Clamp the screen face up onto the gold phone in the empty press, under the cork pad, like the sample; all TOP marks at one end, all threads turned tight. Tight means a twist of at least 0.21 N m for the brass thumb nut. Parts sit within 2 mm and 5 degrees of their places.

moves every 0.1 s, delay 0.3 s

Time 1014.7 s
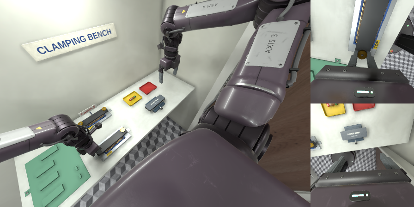C552 R521598375500600500574500567110e572507321 L422654286500600500580500440027e396538233

L500499499500510500500
L500499499500509500500
L500499499500509500500
L500499499501508500500
L500499498501508500500
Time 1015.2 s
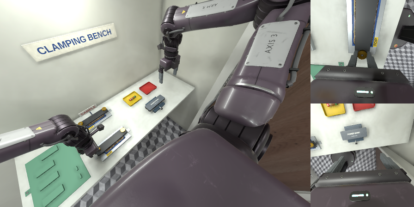C552 R521598375500600500574500567110e571507321 L422654286500600500569500428027e396538233

L500499498500508500500
L500499498500507500500
L500499499500505500500
hold
hold
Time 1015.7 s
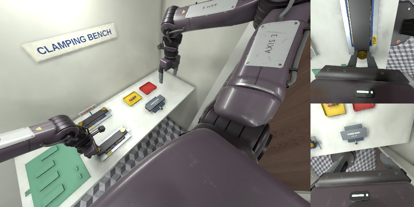C552 R521598375500600500574500567110e572507321 L422654286500600500561500420028e396537233

hold
hold
hold
hold
hold
hold
